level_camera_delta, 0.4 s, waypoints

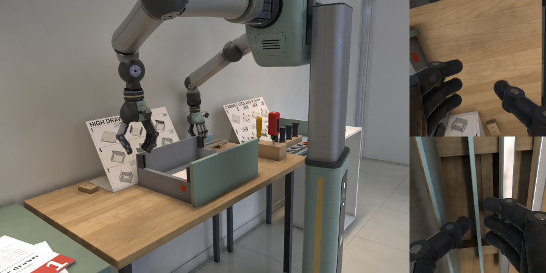R -55 462 1818, 5 100 -5, 75 -7 -66, 14, tips 0 -17 145, 23 15 146, 0 15 146, -23 15 146. L -215 281 1022, -1 100 0, -86 0 -51, 36, tips 0 28 145, 23 -26 146, 0 -26 146, -23 -26 146. Base. Camera 521, -1 24 97, 100 4 0

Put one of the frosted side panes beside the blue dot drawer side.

R500500500500500500491t500505500i500496500m500495500r500496500 L500500500500500500501t500500500i500500500m500500500r500500500 B500500500
